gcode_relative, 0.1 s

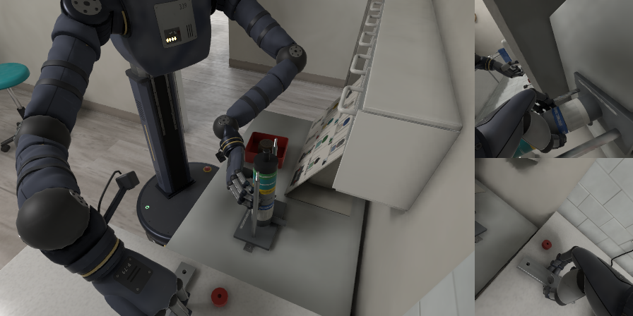R 660 -438 186, 0 0 -100, 92 40 0, 28, tips 15 24 125, 24 66 127, 6 67 126, -10 40 66, -21 39 60. L 572 -110 104, 91 22 -34, -23 97 0, 49, tips 15 -14 125, 21 -78 126, 4 -78 125, -12 -77 122, -27 -76 109. Camera 865 -474 661, -53 51 -68, 69 72 0

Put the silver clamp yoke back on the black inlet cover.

T1 G91 G1 X0.0 Y0.0 Z0.0 A0.0 B0.0 C0.0 S11.6
T1 M100 (thumb) 0.4 5.7 -0.9
T1 M100 (index) -0.3 -2.1 -0.3
T1 M100 (middle) 0.0 -2.4 -0.6
T1 M100 (ring) 0.0 0.1 -2.2
T1 M100 (little) 0.2 0.1 -2.2
T2 G91 G1 X0.0 Y0.0 Z0.0 A0.0 B0.0 C0.0 S34.5
